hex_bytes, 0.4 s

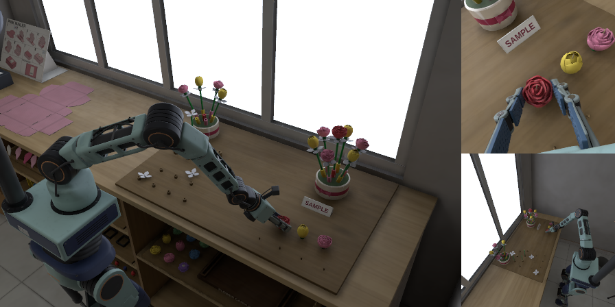R 139 1103 1079, 54 79 29, 47 0 -88, 52. Base. Camera 1152, -2 60 80, 100 3 0

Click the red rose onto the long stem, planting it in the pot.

8B87AA7028087FC7E1AB6800800800
